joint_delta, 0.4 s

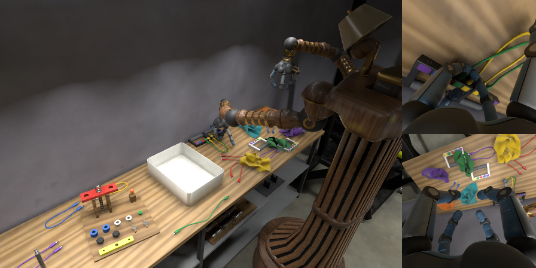R joints 42 102 -71 118 106 -103 41, 561 -132 484, 5 -6 -100, 79 61 1, 60, tips 0 -40 179, 40 0 179, 0 39 179, -39 0 179. L joints 20 69 -93 58 69 -82 48, 813 150 20, -2 13 -99, -99 -11 1, 163, tips 0 149 154, 11 4 178, 0 -34 132, -11 4 179. Torso joints 398. Base. Camera -479 1331 1170, 66 -52 -54, -59 -81 5

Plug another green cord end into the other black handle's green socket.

R499500499498499500498501t500500500i500500500m500500499r500500500 L483502508459502509476501t500500500i484493490m500500500r516492490
